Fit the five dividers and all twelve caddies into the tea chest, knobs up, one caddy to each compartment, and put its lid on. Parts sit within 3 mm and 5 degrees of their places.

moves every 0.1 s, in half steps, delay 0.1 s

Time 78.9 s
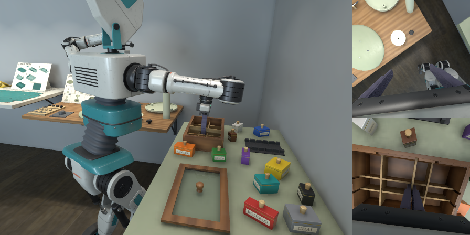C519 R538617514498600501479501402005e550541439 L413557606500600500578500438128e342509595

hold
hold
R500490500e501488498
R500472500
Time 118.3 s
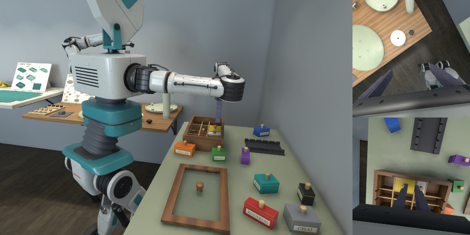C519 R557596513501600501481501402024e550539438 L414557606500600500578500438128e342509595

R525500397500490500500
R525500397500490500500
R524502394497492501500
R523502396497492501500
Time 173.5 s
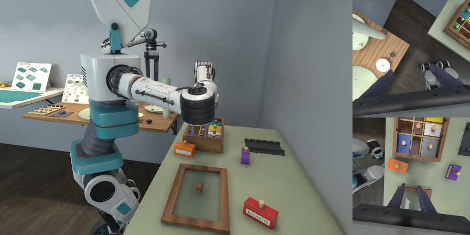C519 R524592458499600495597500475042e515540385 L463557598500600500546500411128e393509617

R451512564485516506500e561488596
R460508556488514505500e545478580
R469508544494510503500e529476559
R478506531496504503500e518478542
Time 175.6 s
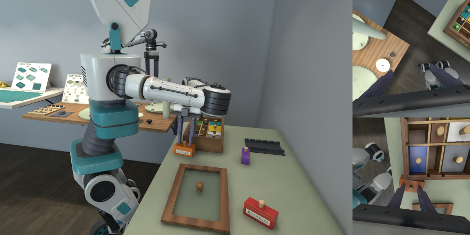C519 R512611474493598484593500463042e531543411 L463557598500600500546500411128e393509617

hold
hold
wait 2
R500500500500500500461
hold
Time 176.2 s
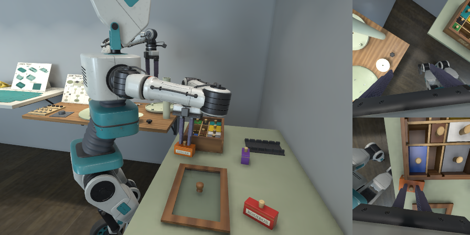C519 R512611474493598484593500463017e531543411 L463557598500600500546500411128e393509617

hold
R500488500
R500470500
R499446502
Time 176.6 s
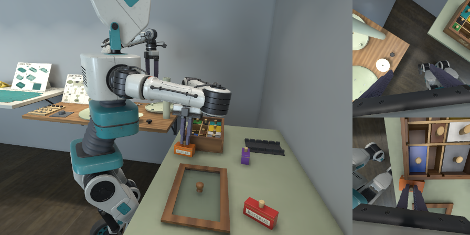C519 R512610474493598484593500463015e531543411 L463557598500600500546500411128e393509617

R501424503
R505418512500510500500e507458513
R507426524500526500500e508456523 Le501498498
R512438545500544500500e509450533
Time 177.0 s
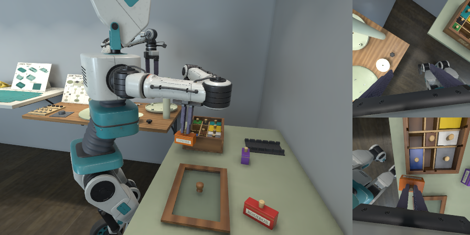C519 R513595475493599485592500460015e532536412 L463556598500600500546500411128e393509617

R521450566499558502500e511456550
R525466582499564502500e513472560
R528484593500568500500e512486566
R530494599501570498500e508488568
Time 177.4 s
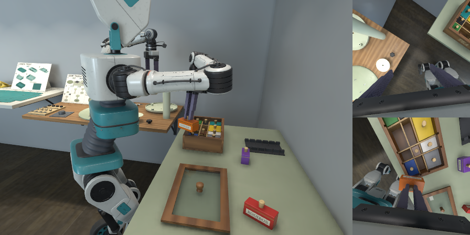C519 R516584489486598488568500427015e535527423 L463557598500600500546500411128e393509617

R530498599501570498500
R531500597501570498500
R531502597501568498500
R530510590502562496500
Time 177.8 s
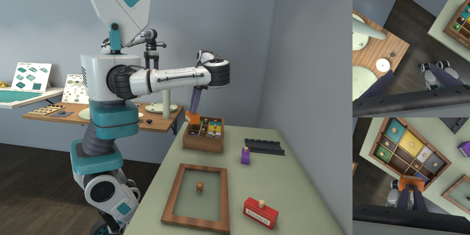C519 R523583510482598495521499402015e536525439 L463557598500600500546500411128e393509617

R526520576504552497500
R518528554503536499500
R511534529501520498500
R505530512
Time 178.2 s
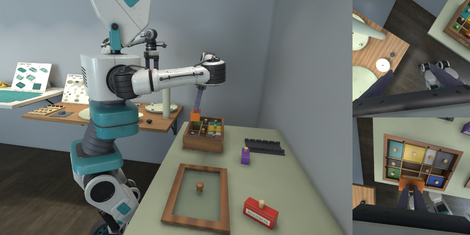C519 R528586527482598503482499402015e535527450 L463557598500600500546500411128e393509617

hold
hold
hold
R503506499
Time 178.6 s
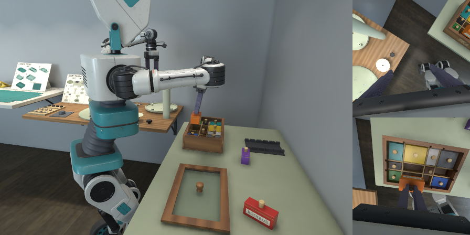C519 R529590528483598504479500402015e535529451 L463557598500600500546500411128e393509617

R505512498
R504516497
R501520498e500500496
R499522502e500504496
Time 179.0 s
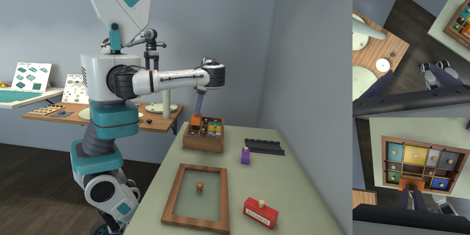C519 R529592528483598504479500402015e535530451 L463557598500600500546500411128e393509617

R499520502e501512498
R497518501e501512498
R497518501e500506500
R500516500
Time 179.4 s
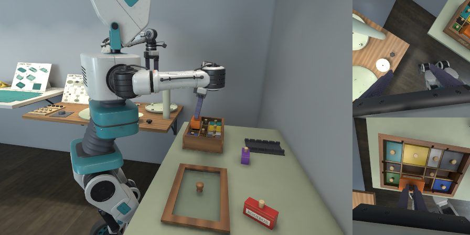C519 R529597528483598504479500402015e535532451 L463556598500600500546500411128e393509617

R500514500
R500508500502500501500
hold
R500500500
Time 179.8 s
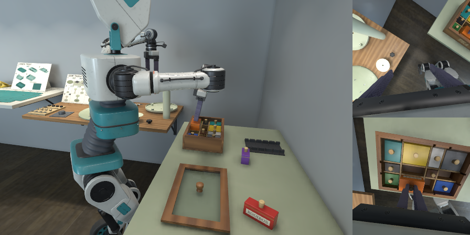C519 R529600528483598504479500402015e535533450 L463557598500600500546500411128e393509617

hold
R500502500
R500510500
R499522502
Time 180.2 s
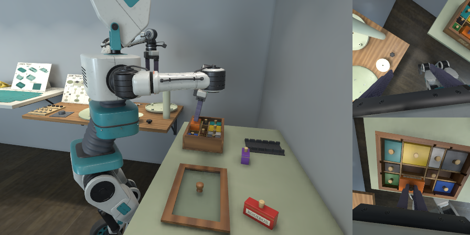C519 R529601528483598504479501402015e535533450 L463557598500600500546500411128e393509617

R499528502
R500528500
R500524500
R500518500500500500510
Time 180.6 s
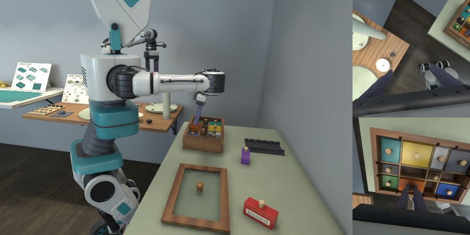C519 R529607528483598504479501402015e535536451 L463557598500600500546500411128e393509617

R500510500500500500509
hold
hold
hold
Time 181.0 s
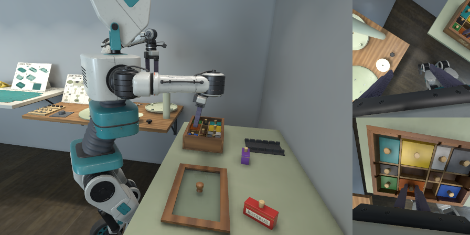C519 R529609528483598504479501402024e535537451 L463557598500600500546500411128e393509617

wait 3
R500478500
R504454497
R517442477499500497500
R533446452499502497518e504466459
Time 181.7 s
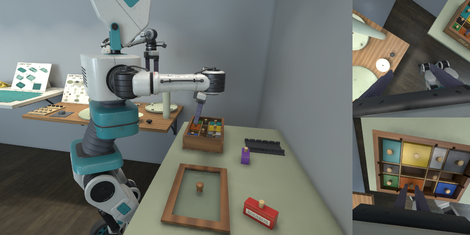C519 R530602528483598504479501402024e535535450 L463557598500600500546500411128e393509617

R550462430500502496500
R561482415498502495500
R564496410497504494500
R564500410497504494500
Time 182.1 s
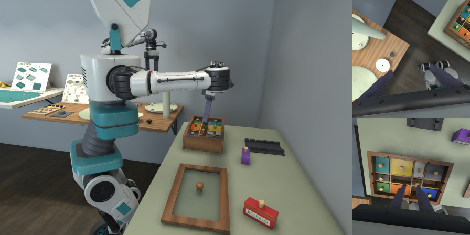C519 R541595512487599504477501403042e536530437 L463557598500600500546500411128e393509617

R564502410497502494500e490494431
R565502408497502494500
R566502409497504494500
R565502410497504494500
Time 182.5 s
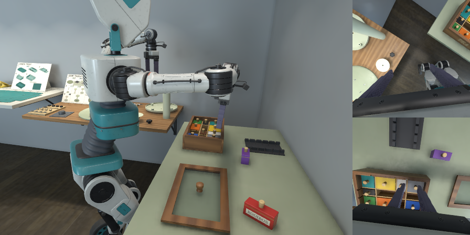C519 R556596491492600503475501403042e534530421 L463557598500600500546500411128e393510617

R564502410497502494500
R564502410498502492500e483496452
R560502417498502492500
R554500427497502494500
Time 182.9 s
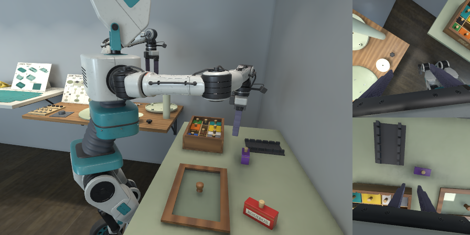C519 R570596472497600502473501404042e531531409 L463556598500600500546500411128e393509617

R540502444497502496500
R528500461497502496500
R513500480
hold
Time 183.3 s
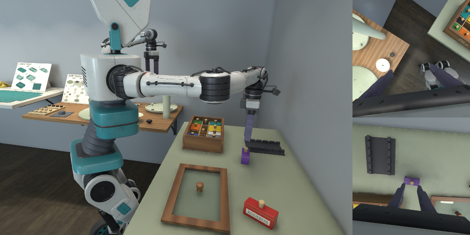C519 R578596460500600500472500404042e528531404 L463557598500600500546500411128e393509617

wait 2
R500500500
R500510500
R500528500
R500544500
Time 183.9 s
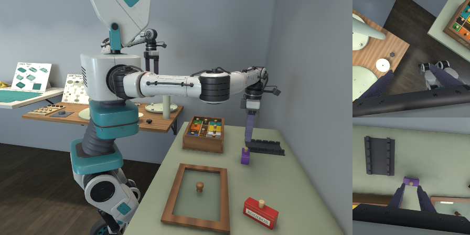C519 R578597460500600500472500404042e528531404 L463557598500600500546500411128e393509617

R500554500
R499554502
R499542502
R502524501
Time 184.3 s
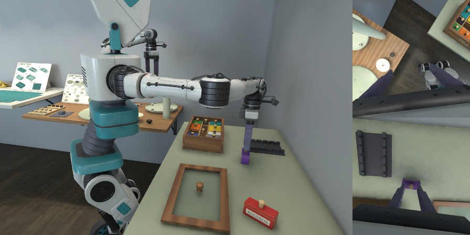C519 R578608460500600500472500404042e529535404 L463557598500600500546500411128e393509617

R500510500
R500502500
hold
hold
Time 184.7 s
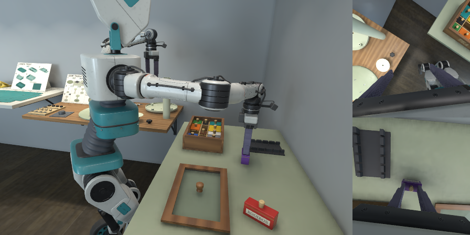C519 R578611460500600500472500404042e529537404 L463557598500600500546500411128e393509617

R500500500502500501460
R500500500502500501460
R500500500500500500460
hold
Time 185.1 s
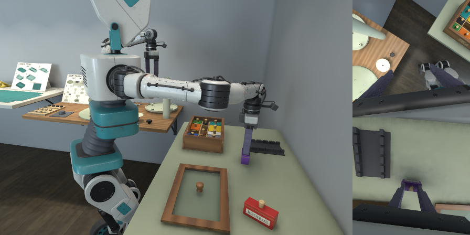C519 R578611460500600501472501404032e529537404 L463557598500600500546500411128e393509617

R500498500500500500479
hold
R500488500e502490501
R500470500e499484502
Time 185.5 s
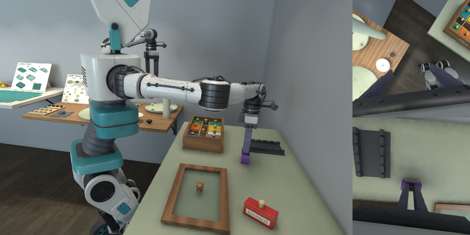C519 R578611460500600501472500404015e529537404 L463557598500600500546500411128e393509617

R499446502e500480500
R496424503e498472499
R484412512
R462412527500498500500
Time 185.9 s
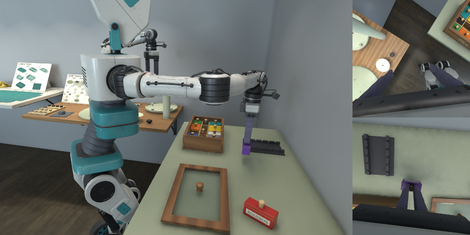C519 R577597461500600501471501404015e528532403 L463557598500600500546500411128e393509617

R442430543497496501500
R426454555497496501500
R415476563499496502500
R411492565501494503500e507486520
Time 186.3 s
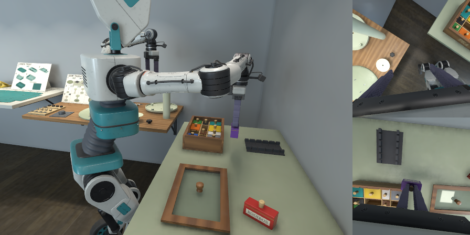C519 R563584471501600500474500403015e528527405 L463557598500600500546500411128e393509617

R410500567502494501500
R410502567
R416508561501496503500
R427518553501496503500
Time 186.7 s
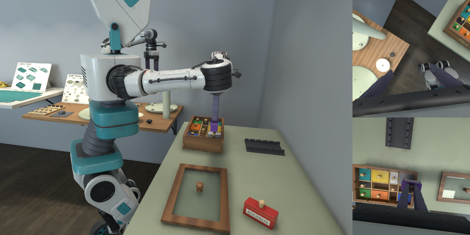C519 R544584485501600500477500403015e531525411 L463557598500600500546500411128e393509617

R449528538
R473534519
R489528508
hold
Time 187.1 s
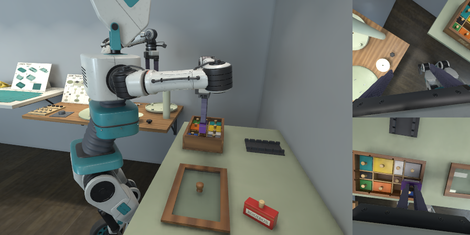C519 R534590492500600500479500402015e533526417 L463557598500600500546500411128e393509617

hold
hold
R500504504
R499510506
R498516504
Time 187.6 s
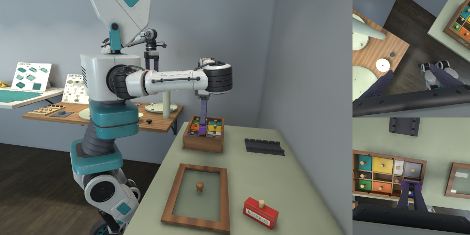C519 R534591493500600500479500402015e533527418 L463557598500600500546500411128e393509617

R500520500
R499522497
R499522497
R499520497
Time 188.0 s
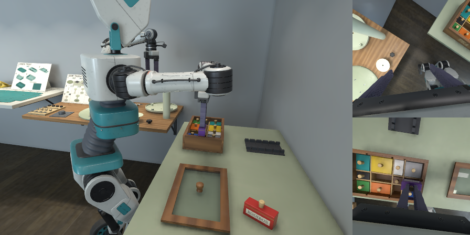C519 R534595493500600500479500402015e533529418 L463557598500600500546500411128e393509617

R501516498
R500516500
R500516500e500500500
R500510500
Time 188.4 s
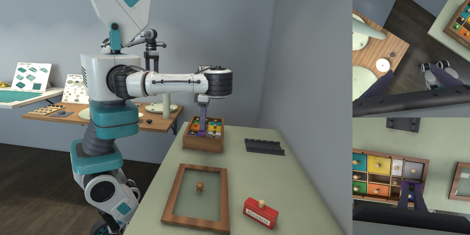C519 R534600493500600500478500402015e534531418 L463557598500600500546500411128e393509617

hold
hold
R500510500
R498522499
